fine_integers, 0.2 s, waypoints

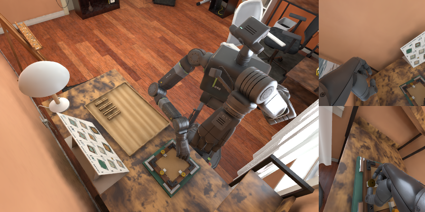R 394 -22 54, 0 -1 -100, 65 76 0, 16, tips 17 25 107, 17 70 108, 6 43 74, -10 40 66, -21 39 59. L 581 34 621, 0 0 -100, -97 25 0, 6, tips 17 -32 106, 18 -62 108, 6 -43 74, -10 -41 66, -22 -39 59. Base. Camera 893 35 1145, -53 -27 -81, -56 82 8
39372,-2226,5373,10914,29392,-98,1641,1690,2496,10693,1692,6951,10794,642,4324,7404,-1006,4020,6552,-2117,3925,5915,58098,3436,62056,-19239,24806,32,574,1719,-3202,10606,1772,-6213,10841,649,-4338,7433,-969,-4055,6632,-2165,-3865,5928,0,0,0

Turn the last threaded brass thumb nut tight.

39434,-2075,5457,3390,31222,38,1646,1675,2478,10742,1692,6945,10798,643,4331,7337,-1015,4020,6567,-2089,3928,5918,58092,3452,62047,-19237,24803,40,559,1676,-3204,10658,1738,-6178,10831,646,-4342,7447,-970,-4061,6620,-2147,-3858,5927,-3,3,1
